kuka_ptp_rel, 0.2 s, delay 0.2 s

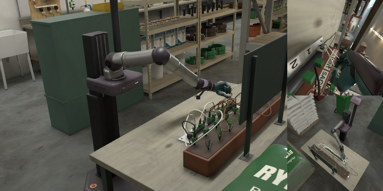R joints -6 78 46 82 -10 -31 -119, 641 433 101, 90 12 -41, -14 99 -1, 0, tips 18 36 106, 19 58 108, 6 45 63, -10 43 56, -22 42 51. Torso joints 736. Base. Camera 1397 -1200 845, -63 68 -38, 75 66 -6

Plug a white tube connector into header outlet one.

GRIP(0.0)
